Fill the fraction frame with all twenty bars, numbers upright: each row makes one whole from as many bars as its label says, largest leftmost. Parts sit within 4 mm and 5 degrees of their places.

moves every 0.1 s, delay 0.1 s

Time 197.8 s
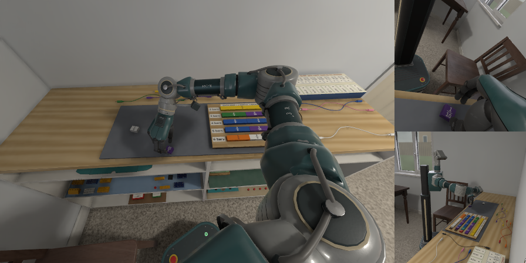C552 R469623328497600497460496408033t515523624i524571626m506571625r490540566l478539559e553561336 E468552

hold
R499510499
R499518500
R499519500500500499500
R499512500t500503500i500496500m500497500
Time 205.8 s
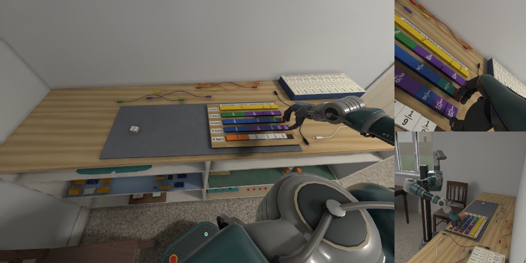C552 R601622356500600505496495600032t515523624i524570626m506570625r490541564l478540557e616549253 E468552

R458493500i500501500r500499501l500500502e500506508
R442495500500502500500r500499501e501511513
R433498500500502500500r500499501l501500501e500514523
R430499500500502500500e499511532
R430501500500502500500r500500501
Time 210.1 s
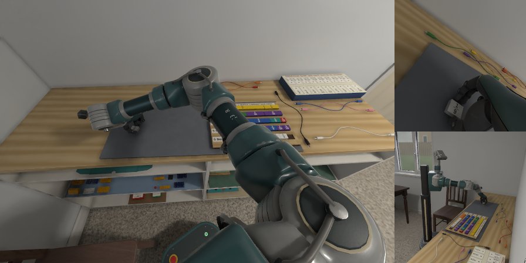C552 R427630357501600505517495598029t515524625i524567626m506568625r490540566l479540559e503561333 E468552

R500499498t500506500i500495500m500495500
R500498498t500503500i500499500m500499500
R500493499t501508498i499496498m500497498r500500499
R500487499t502516495i498492497m500493497r500500497l500500497
R500480499t502521493i498489496m499490496
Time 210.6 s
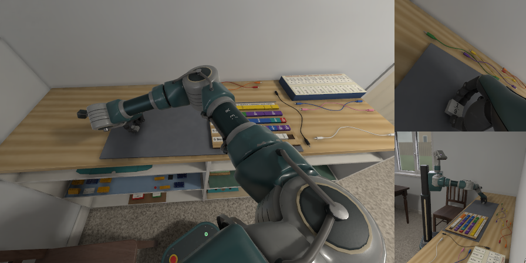C552 R427627357501600505517495598022t515528624i524564625m506565625r490540565l479540558e504560334 E468552

R500477499m499491497r500500497
R500484499i499488497m499491497r500500497l501501498
R500493499r500500497l501501498
Rr500500497l500501498
hold
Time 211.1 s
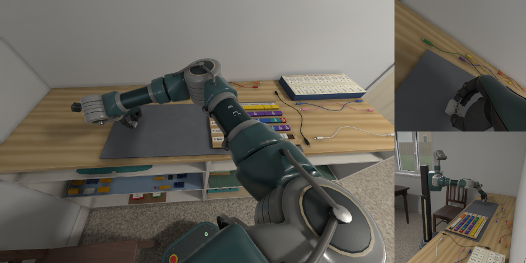C552 R428621357501600505517495598020t515528624i524564625m506564625r490540560l479541554e504557334 E468552

R502499498r500501497l500500498
R515497497500499500500
R531494497l500501498
R550495497500499500500r499501498l500501498
R562497495500498500500
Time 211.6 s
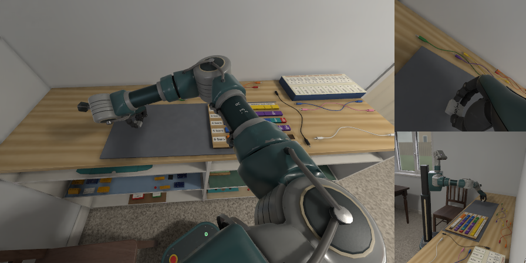C552 R439619356500600505515495599020t515528624i524564625m506564625r490541557l478542552e516555337 E468552

R568499494500497499500
R569499494
R568500494500498499500
R568500494500498500500
R568500494499497500500
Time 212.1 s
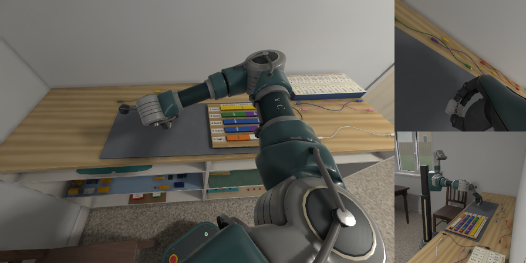C552 R474619353500600506511494599020t515528624i524564625m506564625r490542556l478542551e550553337 E468552

R568499494
R568499494500498499500r500501500
R568500494500497499500
R568500494500497500500
R568499494500498500500
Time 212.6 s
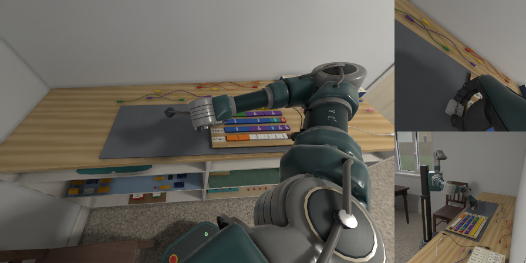C552 R508619351500600505506495600020t515528624i524564625m506564625r490542556l478542551e588554319 E468552

R568499494500498500500
R568500494500498500500
R568500495500498500500
R568499495500498500500e535502415
R568499495500498500500e524503418
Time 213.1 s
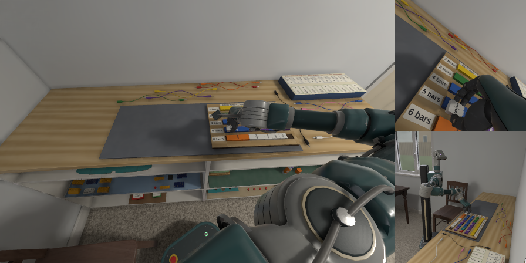C552 R543619349500600505502495600020t515528624i524564625m506564625r490542556l478542551e613556280 E468552

R568500494501498500500
R568500494501498500500
R568500495500497500500
R568500496e499480457
R567500496500498500500e497481467
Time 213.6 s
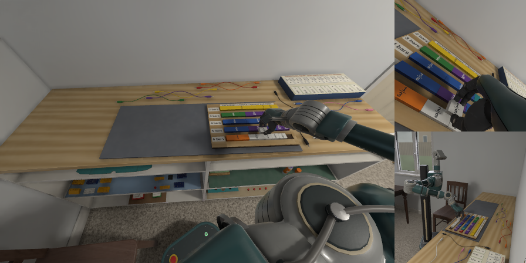C552 R578620346500600505498495600020t515528624i524564625m506564625r490542556l478542551e616550249 E468552

R561502495501498500500t501520494m500491497e496478480
R553505496e496467496
R539509497500499499500e496466509
R525510499500499499500e497475514
R511506500e498487511
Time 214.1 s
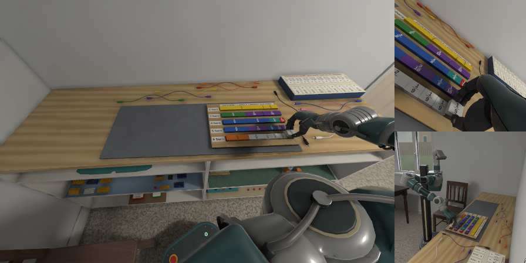C552 R602622344500600506495494600020t514528624i524563625m506564625r490542556l478542551e614536246 E468552

hold
R499500499t502519494i498490496m500492496
hold
hold
R497500501500501500500
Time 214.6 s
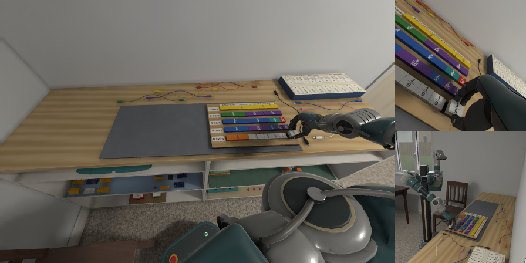C552 R604623344500600506495494600020t514528624i524564625m507564624r490542556l478542551e614534247 E468552

R496500501500502499500
R496503501t502520494i499489497m499491497
R497506500e500497509
R496506500e500495510
R495504499e500497507
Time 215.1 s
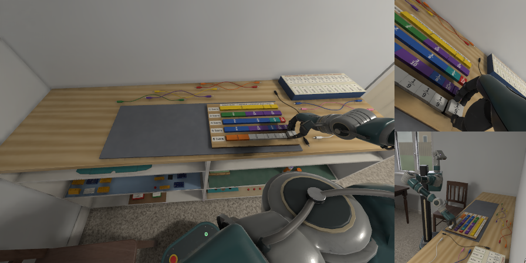C552 R603625344501600506497494600020t514528624i524563625m506565625r490542556l478542551e614534249 E468552

R496504500
R498505499
R499505500
R499504500t502515496i498492498m500493498
Rt501505499i499497499m500498499
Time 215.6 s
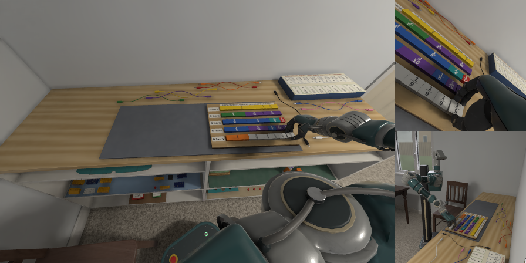C552 R602627345500600506497494600021t514528624i524564625m506565625r490542556l478542551e614535249 E468552

R499502500t500499500i500501500m500501500
Rt500499500m500501500
Rt500498500i500501500m500502500
R499501500t500497500i500502500m500502500
R499498500t500495500i500503499m500503499
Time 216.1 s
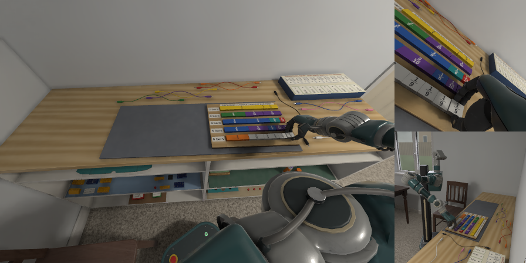C552 R602627345500600506497494600025t514527624i524566626m506567625r490542556l478542551e615535250 E468552

R499491500500500500500m500502500e496483507
R499484500i500502500e493473510
R498487499t501500500r500498503l500499501e495481507
Rr500498506l501498505
R498500500i500501500r500498505l500498504
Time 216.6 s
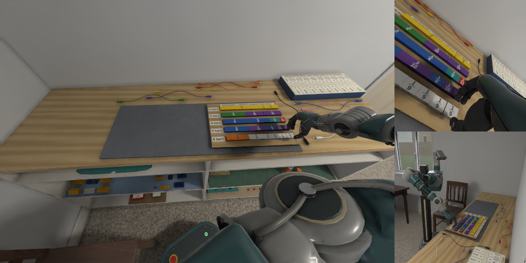C552 R603622345501600506497494600031t515523624i524569625m506569625r490541559l478540553e613528251 E468552

hold
R497497500t500497500i500504500m500504500r500500502l501499503
R495479499t500491500i500509500m500510500r500500502l501499503
R491458498499500500500t500486500i500514500m500514500r500500502e489472492
R486446497t500483500i500516500m500516500r500500502l500500502e488473484
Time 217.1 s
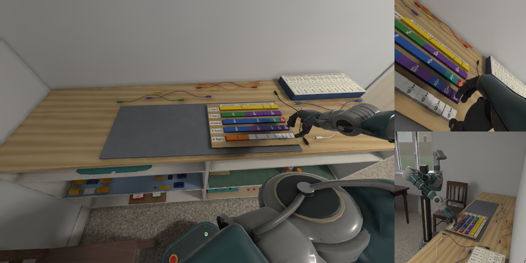C552 R601614344500600506497495600048t515515624i524579625m506579625r490540564l479538558e610522249 E468552

R480446497498500500500t500482500i500517500m500517500r500500502
R479457497498500500500t500482500i500517500m500518500r500500502
R480471498497499500500t500484499i499512500m500517500
R482480499i499506500
R484484499498500500500i500505499
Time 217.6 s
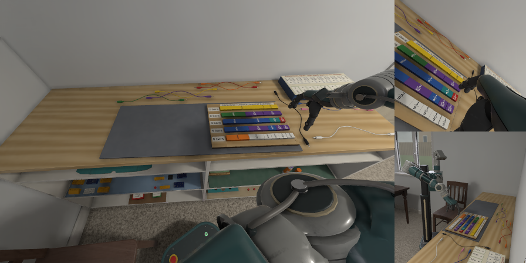C552 R592595343501600502496498600096t515489623i524602625m506605626r490540566l479539559e606514244 E468552

R488488498e499499499
R491492499499500500500e503505499
Re504507500
hold
hold
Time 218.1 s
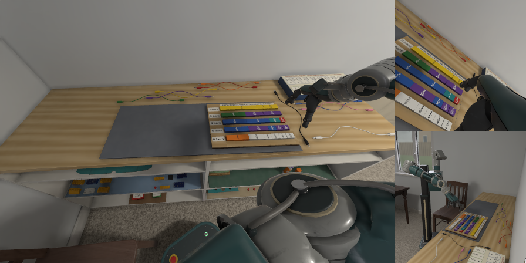C552 R589591343501600501496499600096t515488623i524606624m506606625r490540566l479539559e606514243 E468552

hold
R498499499
R498500500
R498500500
hold
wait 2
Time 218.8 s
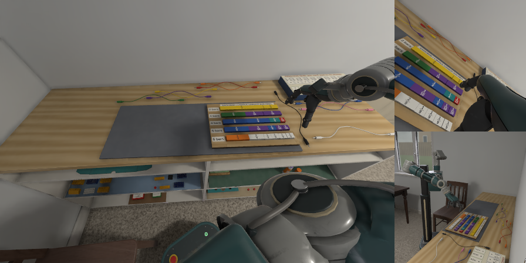C552 R588591343501600501496499600096t515488623i524606624m506606625r490540566l479539559e606514243 E468552

hold
hold
hold
hold
hold
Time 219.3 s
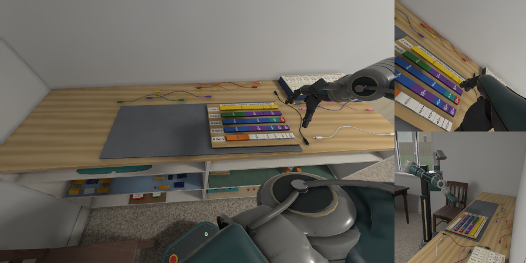C552 R588591343501600501496499600096t515488623i524606624m506606625r490540566l479539559e606514243 E468552

done
